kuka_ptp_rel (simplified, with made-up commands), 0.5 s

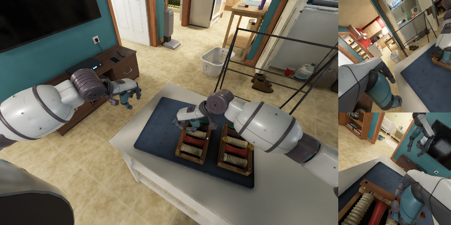R joints 76 29 -76 101 76 -57 -26, 589 105 855, 0 1 -100, 0 100 1, 4, tips 24 41 132, 27 74 135, 9 56 78. L joints 12 63 0 129 43 -58 28, 584 372 963, 18 -2 -98, -97 17 -18, 26, tips 21 -26 154, 22 -90 155, 9 -54 93. Torso joints 506. Camera 170 28 1472, 61 23 -76, 36 -93 0

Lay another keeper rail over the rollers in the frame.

R: PTP_REL {A1 -0.50, A2 -0.01, A3 0.16, A4 -0.29, A5 -0.46, A6 0.50, A7 1.30}
R: GRIP(0.0)
R: SET_thumb({thumb_x 0.1, thumb_y 0.9, thumb_z -0.1})
R: SET_index({index_x 0.5, index_y -1.4, index_z -0.5})
